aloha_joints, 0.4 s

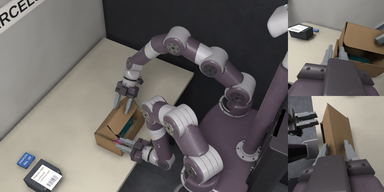R joints -6 52 7 85 -127 -45 55, 523 -18 189, 1 57 -82, 100 -1 0, 52. L joints -26 57 53 97 30 -106 15, 444 121 137, 99 6 -13, 6 -100 3, 25. Torso joints 779. Base. Camera -23 728 1395, 31 -55 -77, -87 -49 0
[-0.447, 0.990, 0.923, 1.689, 0.520, -1.842, 0.260, 0.26, -0.098, 0.911, 0.119, 1.489, -2.223, -0.790, 0.953, 0.56, 0.779, 0.000, 0.000, 0.000]

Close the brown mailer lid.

[0.138, 1.013, 0.906, 1.601, -0.115, -1.787, -0.542, 0.40, -0.114, 0.769, 0.312, 1.700, -1.586, -0.576, 0.154, 0.52, 0.780, 0.000, 0.000, 0.000]
